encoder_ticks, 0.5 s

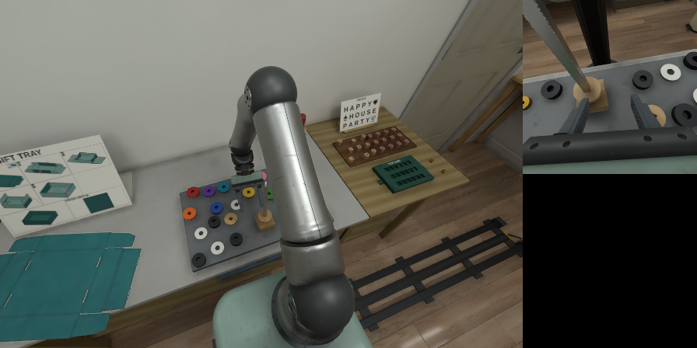R joints 4 51 7 103 0 70 7, 398 24 109, -69 6 -72, 9 100 0, 62. Torso joints 583. Base. Head -19 52. Camera 3 125 818, 58 -20 -79, -33 -94 0
2092,2628,2124,3217,2047,2848,2133,62,583,0,0,2048,1829,2640

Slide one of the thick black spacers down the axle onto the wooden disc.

2013,2638,2163,3301,2091,2745,2200,59,583,0,0,2048,1827,2640
